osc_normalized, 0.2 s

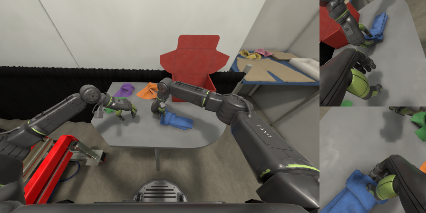R 509 -16 820, -5 -43 -90, 10 90 -43, 6, tips 16 37 123, 21 59 126, 4 58 125, -13 54 122, -28 55 110. L 453 177 878, 0 0 -100, -37 93 0, 41, tips 15 -19 124, 21 -75 125, 4 -75 125, -13 -75 122, -28 -77 109. Base. Head 0 48. Camera 102 2 1360, 67 0 -74, 0 -100 0

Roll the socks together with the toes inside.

[-0.005, -0.030, 0.055, 0.164, -0.022, -0.018, 1.00, 0.000, 0.000, 0.000, 0.000, 0.000, 0.000, 0.000, 0.000, 0.000, 0.000, 0.000, 0.000, -0.001, -0.006, 0.000, 0.000, 0.000, 0.000, 0.000, 0.000, 0.000, 0.15, 0.000, 0.000, 0.000, 0.000, 0.000, 0.000, 0.000, 0.000, 0.000, 0.000, 0.000, 0.000, 0.000, 0.000, 0.000, 0.000, 0.000, 0.000, 0.000, 0.000]
